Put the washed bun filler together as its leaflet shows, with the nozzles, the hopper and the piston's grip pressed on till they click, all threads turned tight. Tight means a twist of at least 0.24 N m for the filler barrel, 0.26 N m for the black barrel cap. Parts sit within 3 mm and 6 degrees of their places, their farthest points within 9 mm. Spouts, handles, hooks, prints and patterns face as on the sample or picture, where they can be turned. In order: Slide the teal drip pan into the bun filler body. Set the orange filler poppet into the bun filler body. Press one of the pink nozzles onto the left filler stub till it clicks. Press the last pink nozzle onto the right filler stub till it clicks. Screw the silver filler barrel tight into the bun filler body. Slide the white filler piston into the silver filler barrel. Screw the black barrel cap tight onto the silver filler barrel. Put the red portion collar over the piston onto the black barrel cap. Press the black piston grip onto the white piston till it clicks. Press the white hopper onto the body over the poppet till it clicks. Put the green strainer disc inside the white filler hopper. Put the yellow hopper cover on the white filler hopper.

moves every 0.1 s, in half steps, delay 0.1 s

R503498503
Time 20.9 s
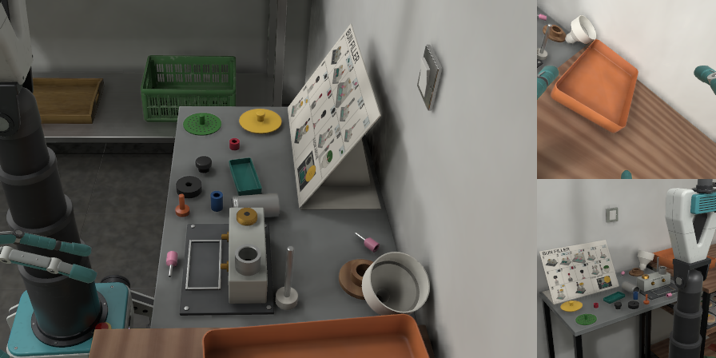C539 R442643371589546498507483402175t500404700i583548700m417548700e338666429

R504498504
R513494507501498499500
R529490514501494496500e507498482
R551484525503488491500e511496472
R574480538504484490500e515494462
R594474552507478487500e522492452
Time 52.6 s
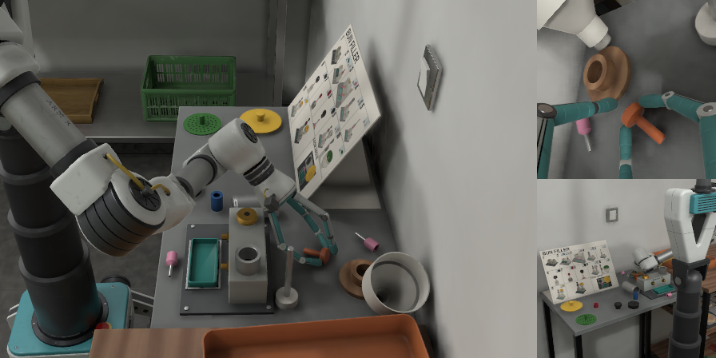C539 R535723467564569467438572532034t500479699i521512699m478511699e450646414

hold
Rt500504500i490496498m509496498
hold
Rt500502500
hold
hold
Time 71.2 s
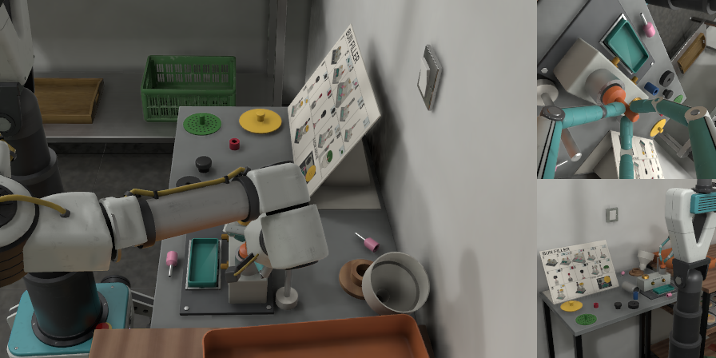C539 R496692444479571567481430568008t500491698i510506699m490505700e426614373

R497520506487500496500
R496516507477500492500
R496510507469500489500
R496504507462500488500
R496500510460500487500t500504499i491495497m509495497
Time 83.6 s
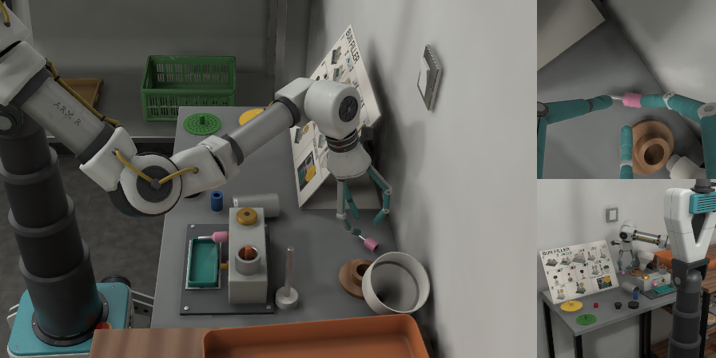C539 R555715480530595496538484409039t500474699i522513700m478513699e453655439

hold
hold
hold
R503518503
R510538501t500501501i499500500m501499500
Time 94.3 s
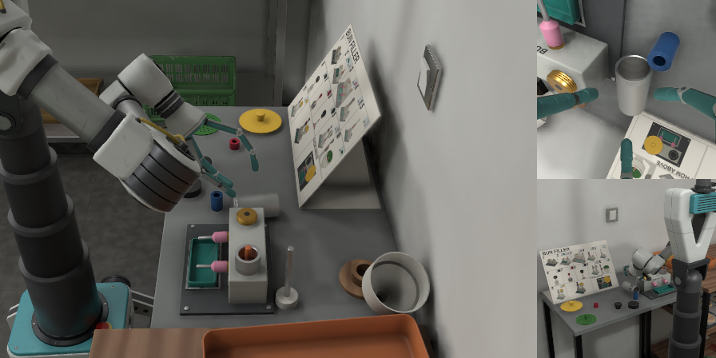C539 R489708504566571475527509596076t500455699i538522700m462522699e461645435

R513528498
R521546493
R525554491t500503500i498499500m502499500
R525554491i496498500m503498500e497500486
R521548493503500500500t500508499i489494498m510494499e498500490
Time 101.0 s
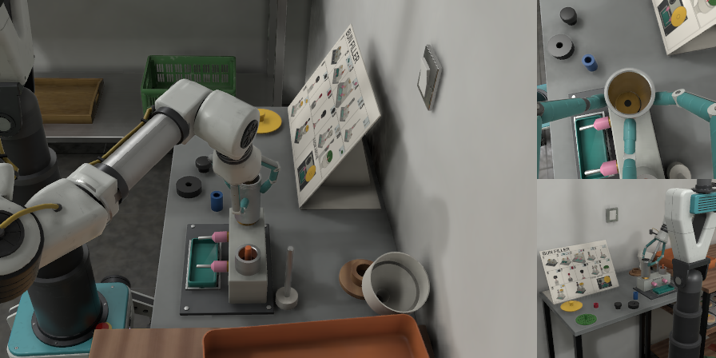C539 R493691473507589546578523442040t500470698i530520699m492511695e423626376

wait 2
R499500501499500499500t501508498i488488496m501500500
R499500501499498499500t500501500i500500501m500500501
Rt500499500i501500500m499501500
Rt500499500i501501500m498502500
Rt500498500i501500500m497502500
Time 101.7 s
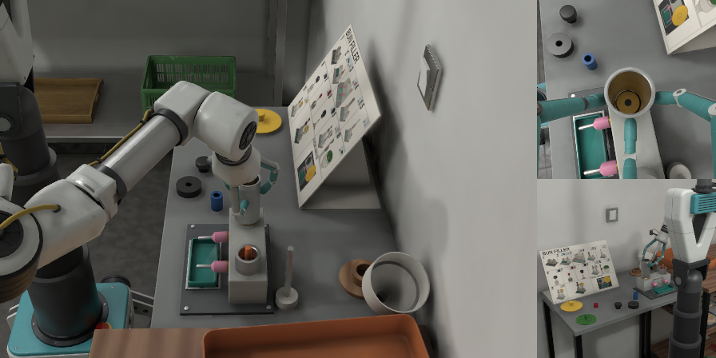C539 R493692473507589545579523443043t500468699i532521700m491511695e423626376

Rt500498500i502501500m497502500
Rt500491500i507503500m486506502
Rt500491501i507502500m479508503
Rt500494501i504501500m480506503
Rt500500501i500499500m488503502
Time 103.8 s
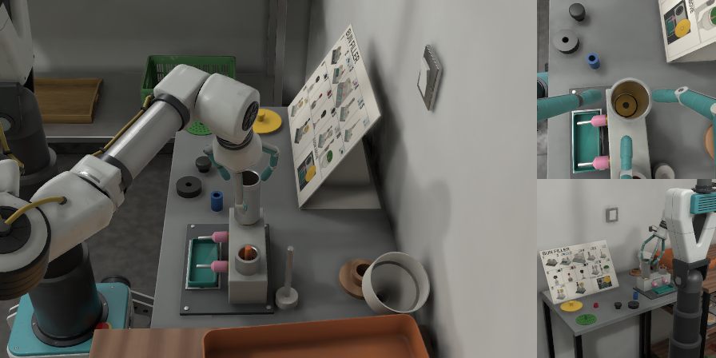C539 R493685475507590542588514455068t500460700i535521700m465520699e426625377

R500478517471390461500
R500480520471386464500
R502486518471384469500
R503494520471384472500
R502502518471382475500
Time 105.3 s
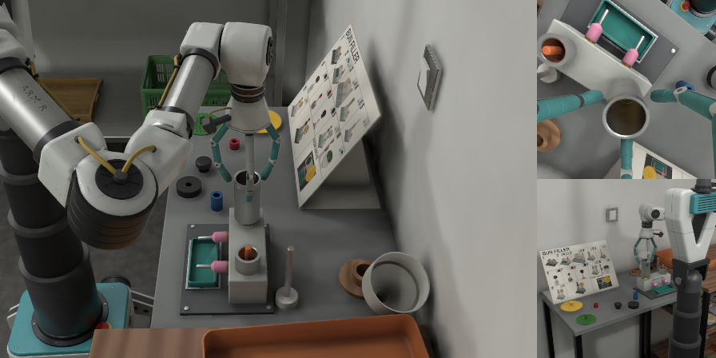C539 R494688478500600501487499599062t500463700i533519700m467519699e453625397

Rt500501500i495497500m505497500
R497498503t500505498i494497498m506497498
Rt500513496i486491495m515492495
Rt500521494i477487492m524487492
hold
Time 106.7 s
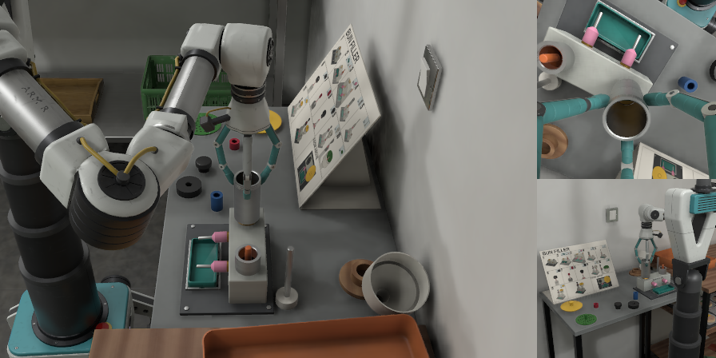C539 R494688478500600500507500600046t500471699i526514699m475515699e453626398

R497498503500650500500t500517496m520486493
R499498504500652500500
R497498503500652500500e493514502
R499498501500654500500e496502499
R499498501500654500500
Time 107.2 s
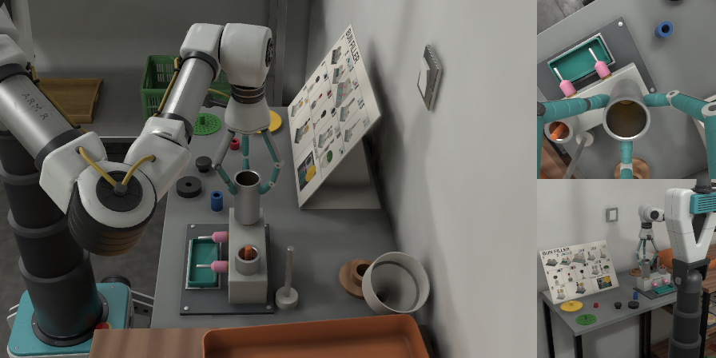C539 R494688478500600500587500548046t500471699i525515699m474515699e451630399

R499498501500654500500e496500496
R499498501501652499500e497498494
R499498501501652499500
R499498501501652499500e496500496
R499498501500654500500e497498497
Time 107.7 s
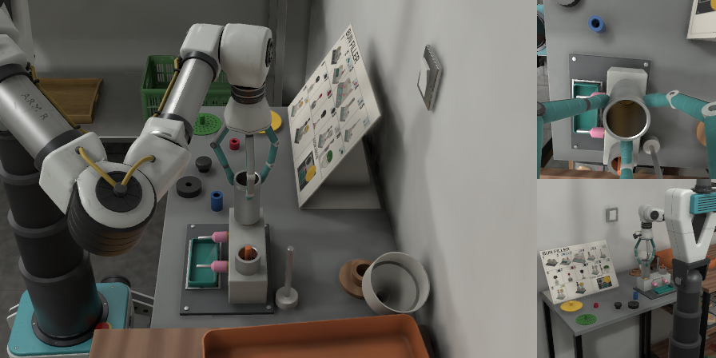C539 R494689478500600500587500451046t500471699i525515699m474515699e451631399

R499498501500654500500
R499498501500646500500
R497498503500608500500
hold
hold
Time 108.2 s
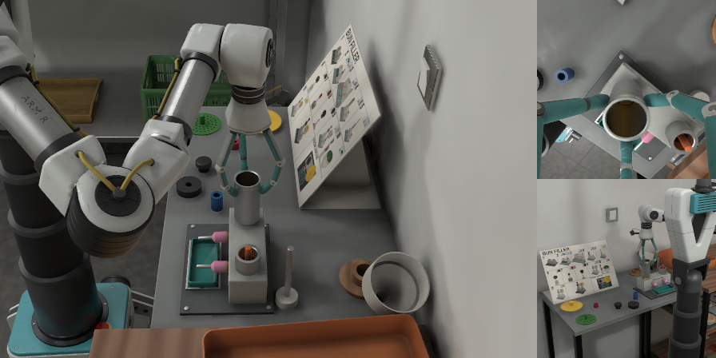C539 R495689478500600500514500401046t500471699i525515699m474515699e450633400

Rt500516496i480487493m520486493
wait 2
Rt500512497i485490495m515489495
R497496503500498500500t500504499i495497499m505496499
R499496501500496500500t500499500i500501500m499500500
R499498501500488500500t500499500i501501500m499501500
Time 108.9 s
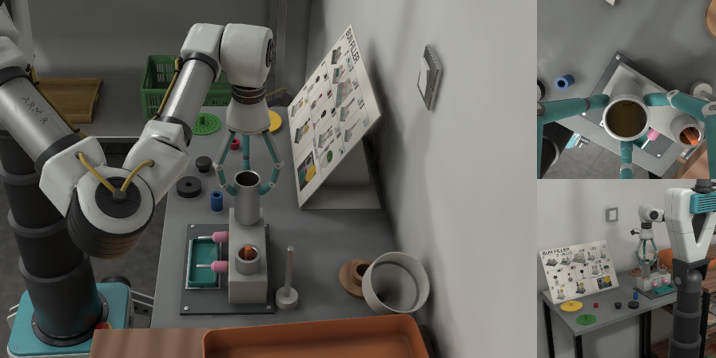C539 R495689478500600500507500400047t500471699i526515699m474515699e450634401

R499498501500450500500t500498500i501501500m499501500e504482487
R497498503499408499500t500498500i502501500m499501500
R499496501499370499500t500495500i504502500m496502500
R499498501500350500500i504502500m496503500
R499496501500342500500m497502500
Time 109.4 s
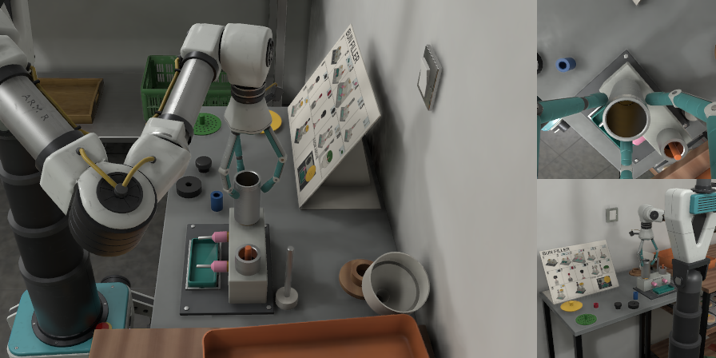C539 R495689478500600500544500410054t500467699i529517699m471517699e451631400

R497498503500338500500t500498500i502501500e505464483
R497498503500336500500
R496498501500336500500
R499498501500336500500
R499498501499336499500t500500501
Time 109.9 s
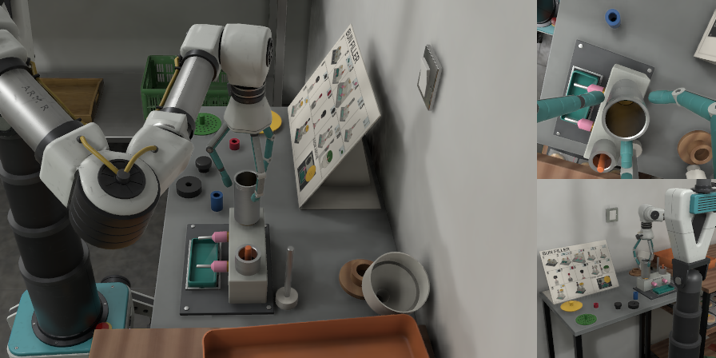C539 R495689478500600500600500496061t500463699i532519699m468519699e453625397

R497498503497336500500
R496498501497336500500e507468490
R496496501499336501500
R499496501500336500500
R499496501500334500500
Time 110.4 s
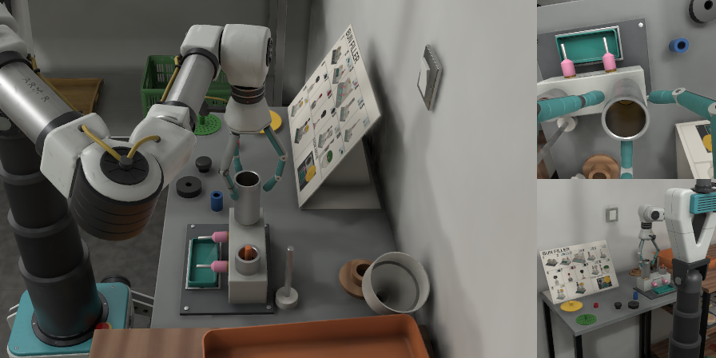C539 R494689478500600500550500587061t500463700i532519699m468519699e455619396

R499498501499334499500
R497498503499334499500
R497498503499336499500e506472494
R497498503499336501500
R499498501497336500500
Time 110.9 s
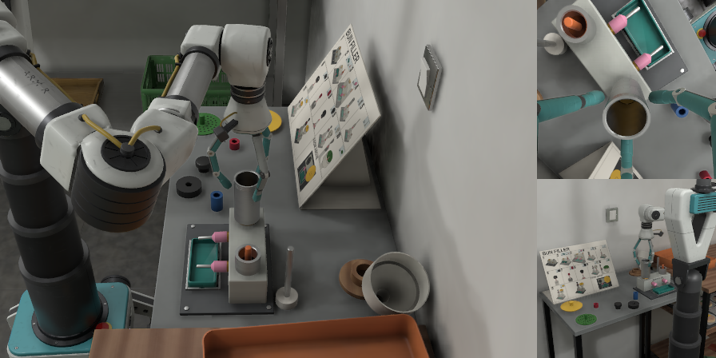C539 R495689478500600500445500584061t500463700i532519699m468519699e456615395

R499498501499336499500
R497498503500336500500
R496498501500336500500
R497496503500336500500t500503500i498499501m502499501e503474494
R499498501499336499500t500509500i493496501m506496501
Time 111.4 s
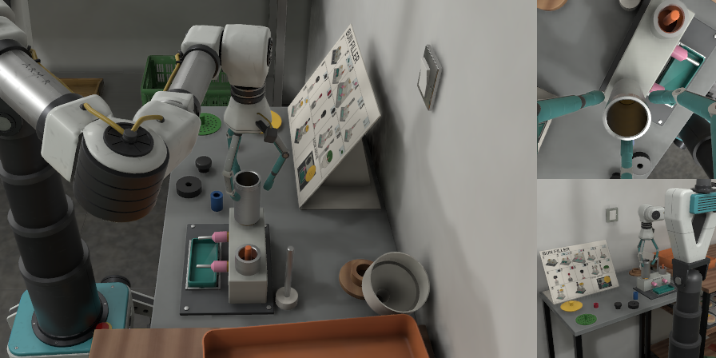C539 R495689478500600500401500490061t500463700i532519699m468519699e457610395

R499496501499344499500t500512500i490494500m510494500
R497498500499384499500t500511500i490493500m510494500
R497498503500432500500t500505498i494495498m507497498
R496498501500470500500t500511496i485490495m515492495
Rt500518494i477485491m523487492
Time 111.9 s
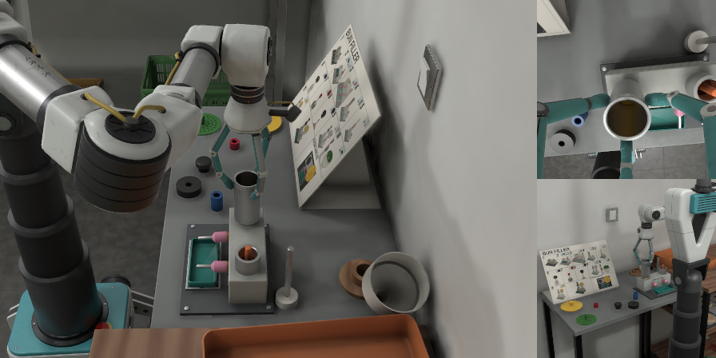C539 R495688478501600500447500415048t500471700i526516701m473515700e458607395

hold
hold
R499496501500544500500
R499498501500590500500
R499498501500628500500
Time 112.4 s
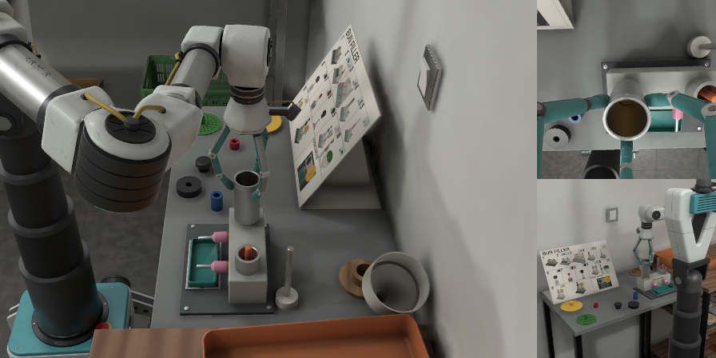C539 R494689478500600500448500415046t500471699i526515700m475515699e458607395

R499498501500642500500e494514497
R497496503500648500500
R497496503500650500500
R497498503500650500500
R497498503500650500500
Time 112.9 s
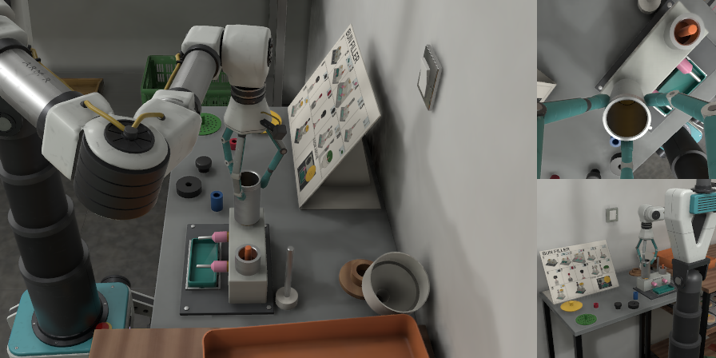C539 R495689478500600500401500488046t500471699i526515700m475515699e457610395

R497498503500650500500m521486493
R497496503500652500500e491516497
R497498503500652500500
R497496503501652499500
R497498503501650499500
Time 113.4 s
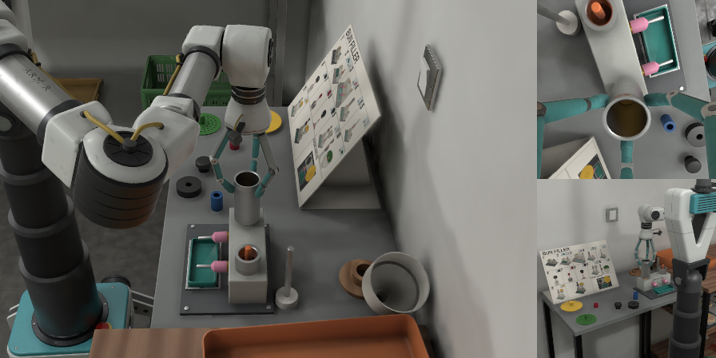C539 R495689478500600500437500578046t500471699i526515700m475515699e456614395

R497496503500650500500
R497498503500650500500
R497496503500652500500e492520500
R497496503500652500500
R497496503500652500500
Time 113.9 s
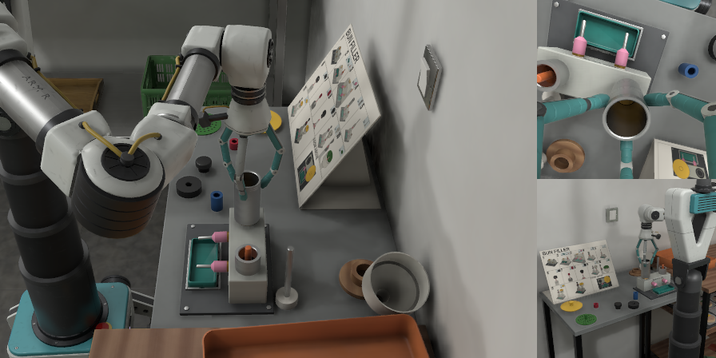C539 R494689478500600500531500595046t500471699i525515699m474515699e455619396

R497498503500650500500
R497496503500650500500
R497496503501650499500e489520500
R497496503500652497500
R497496503499652499500
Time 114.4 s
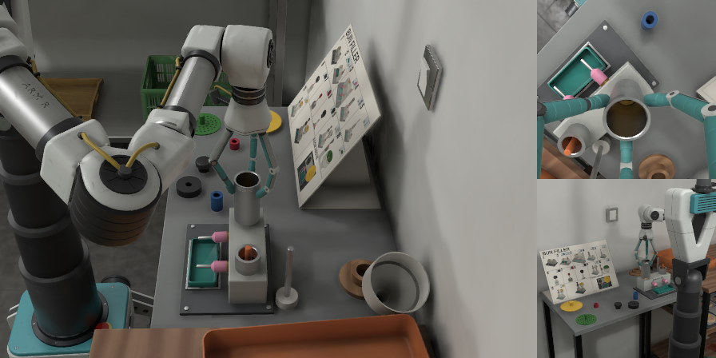C539 R494689478500600500597500524046t500471699i525515699m474515699e453624397

R497496503500652500500
R499496501500650500500i479485492
R499496501501650499500e486526503
R499498501499650499500
R497496503499644499500
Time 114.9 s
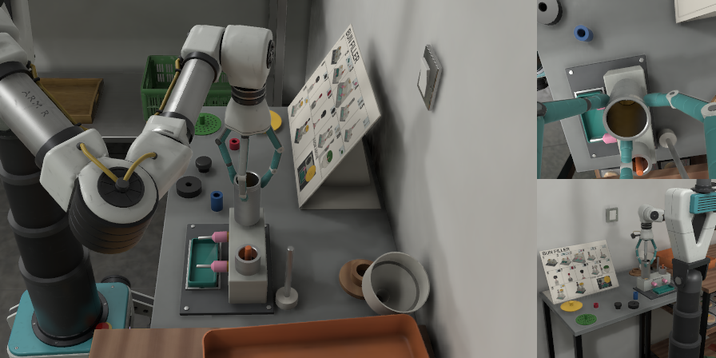C539 R494689478500600500572500431046t500471699i526515699m475515699e452629399

R497496503500606500500
R499496501500564500500
hold
hold
hold
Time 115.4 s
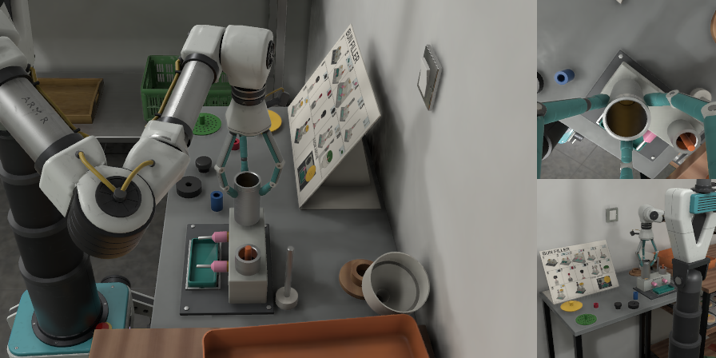C539 R494689478499600500515500401046t500471699i526515699m475515699e450633400

Rm521485492
Rt500513497i484489495m516489495
R497496503499498499500t500505499i494496499m505496499
Rt500499500i501500500m500501500
R497496503499496499500t500499500i501501500m499501500
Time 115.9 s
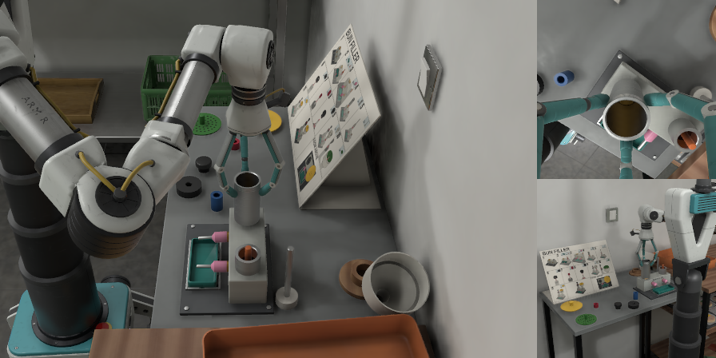C539 R494689478500600500514500401047t500470699i526515700m474515700e450633400

R499496501500488500500t500498500i502501500m499501500
R499498501500450500500t500498500i502501500m498501500
R499498501500408500500t500495500i505502500m495503500e505472483
R496498501500370500500t500495500
R497498503500352500500
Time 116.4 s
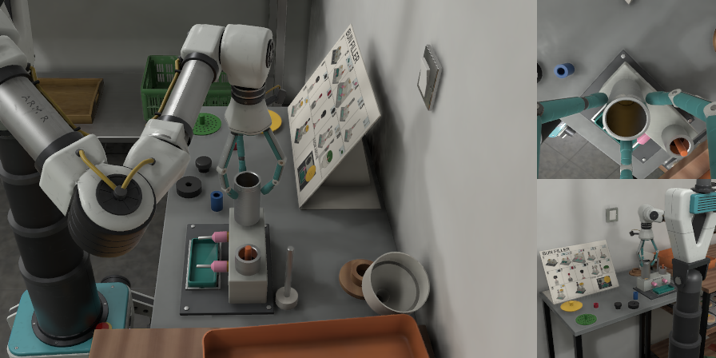C539 R495689478500600500534500406055t500467699i529517700m471517700e451632400

R496498501500342500500
R497498503499340501500
R499498501499338501500
R497498503499338501500
R499498501500338500500e505464486
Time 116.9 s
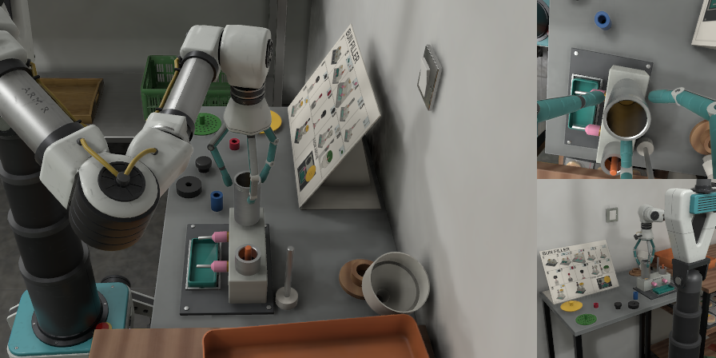C539 R494689478500600500598500480062t500463699i532518700m468519700e453626398

R499496501500338500500
R496496501500338500500
R496498501499336501500
R497498503499336501500
R499498501499336501500
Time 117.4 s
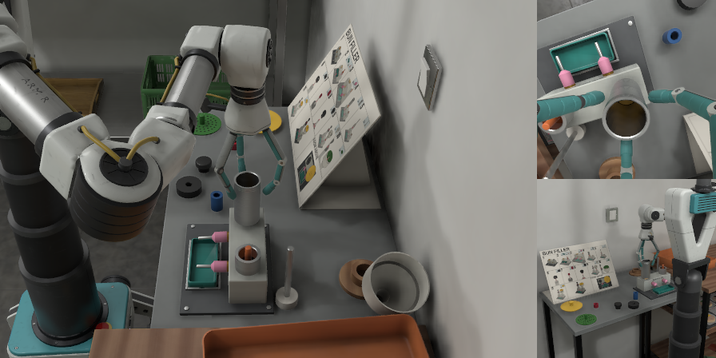C539 R494689478500600500564500577062t500463699i532518700m468519700e454620396

R499498501500338500500
R499496501500338500500e504470490
R496498501500338500500
R497496503499338499500
R497498503499338499500
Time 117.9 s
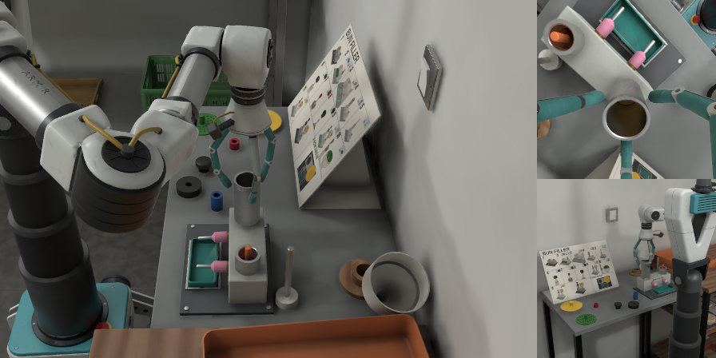C539 R494689478500600500462500592062t500463699i532518700m468519700e456615395

R499496501499338499500
R499498501499338501500
R499498501499336501500e504474493
R497498503499336501500
R497496503500336500500t500502500i497499500m503498500
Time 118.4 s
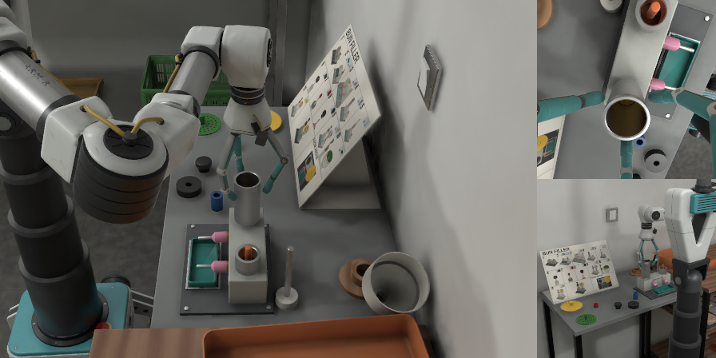C539 R494689478500600500400500510062t500463699i532518700m468519700e457611395

R497496503499338499500t500508500i492496500m508496500
R497498500499346499500t500512500i489494500m511494500
R499498501499386499500t500512500i490494500m510494500
R499498501500432500500t500503499i495496498m506497498
Rt500509497i487490495m515492495
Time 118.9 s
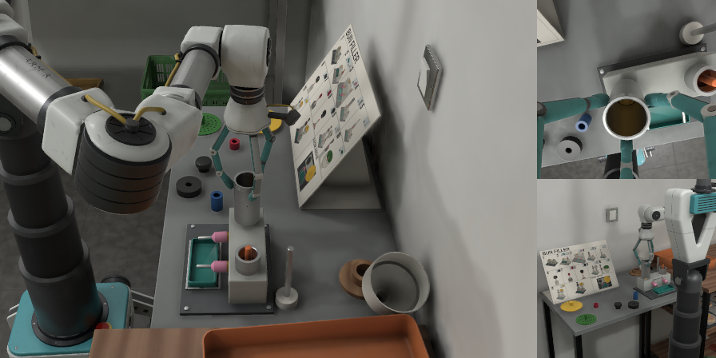C539 R494689478501600500441500420048t500470700i526516701m473515701e458607395

Rt500516494i478485491m523487491
Rt500517495
hold
R497496503500508500500
R497496503500544500500e497500497
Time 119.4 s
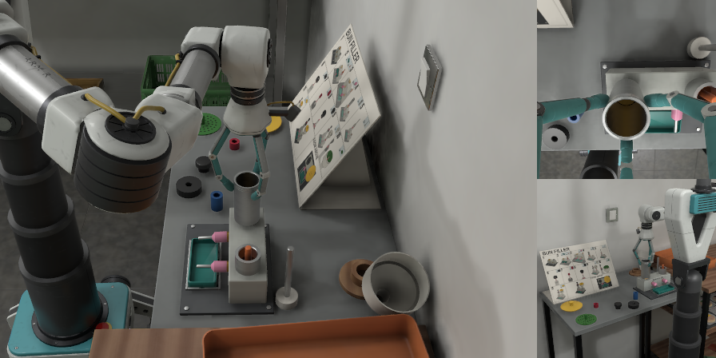C539 R494689478500600500451500413046t500471699i525515699m475515699e458607395

R497498503500588500500
R497498503500624500500
R497498503501642499500
R499498501501648499500
R499498501501650499500e491518497
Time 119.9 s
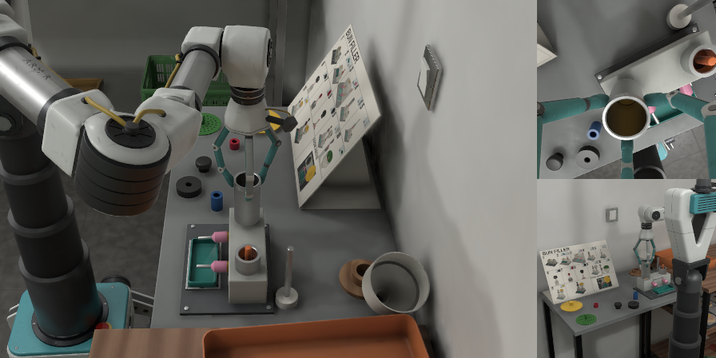C539 R494689478500600500413500450046t500470699i525515699m475515699e458609395

R499498501500650500500m520486493
R499498501500650500500
R499498501500652500500
R499498501501652499500e491516497
R497498503501652499500
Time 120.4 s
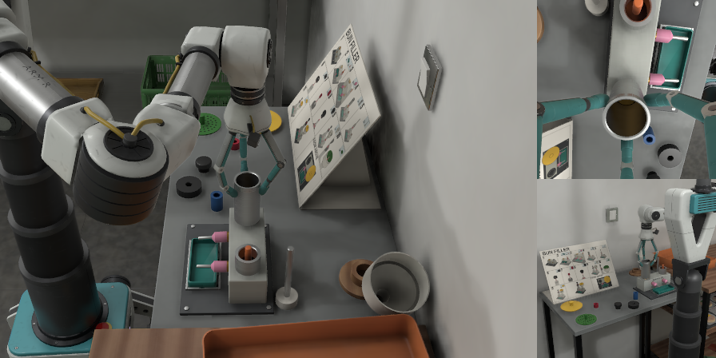C539 R494689478500600500411500546046t500470699i525515699m475515699e457613395

R497498503501650499500
R497498503500650500500
R497498503500650500500
R497498503500652500500
R497498503501652499500e490520499
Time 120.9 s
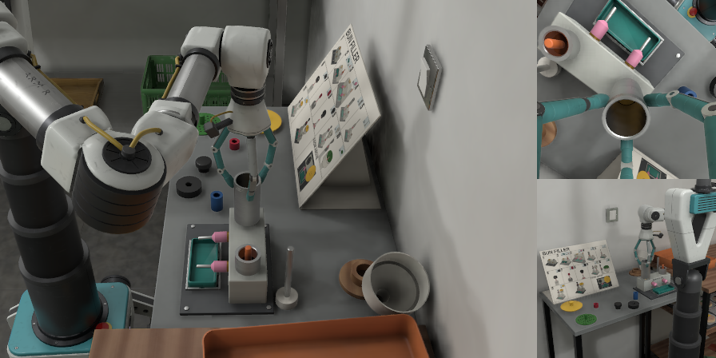C539 R494690478500600500491500600046t500470699i525515699m475515699e456617396

R496498501501652499500
R496498501501652499500
R496498501500650500500
R497498503500650500500
R497498503500650500500
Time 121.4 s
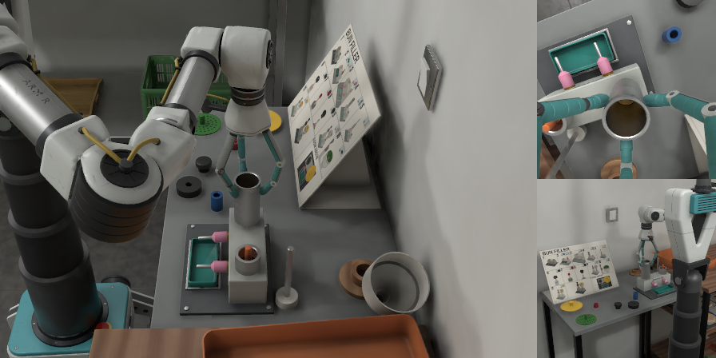C539 R495690478500600500580500560046t500470699i525515699m475515699e454621396

R497498503501652499500e489520500
R497498503501652499500
R497498503501652499500
R497498503500650500500
R497498503500650500500i480486493m521486493
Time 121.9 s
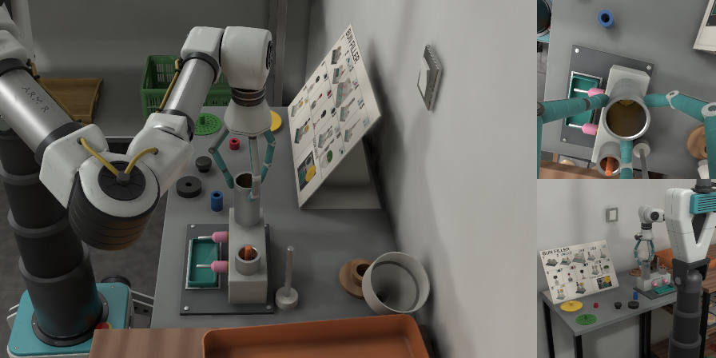C539 R495690478500600500594500465046t500470698i525515699m475515699e452626398

R497498503500652500500
R497498503500644500500
R497498503500608500500
hold
hold
